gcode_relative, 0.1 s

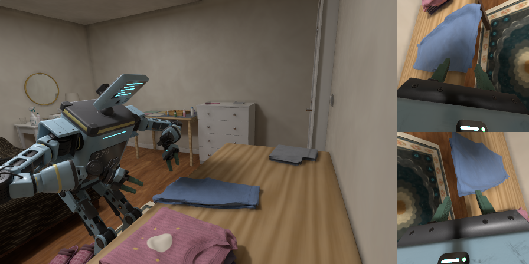R 441 -157 854, 56 59 -58, 72 -1 69, 58. L 470 122 854, 56 -59 -59, -72 1 -69, 58. Base. Camera 1120 -867 1333, -43 87 -24, 90 43 -4

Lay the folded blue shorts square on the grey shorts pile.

T1 G91 G1 X-0.5 Y1.7 Z-5.3 A-0.3 B-2.5 C0.0 S57.8
T2 G91 G1 X-3.3 Y1.4 Z-4.9 A0.0 B-2.5 C0.0 S58.1
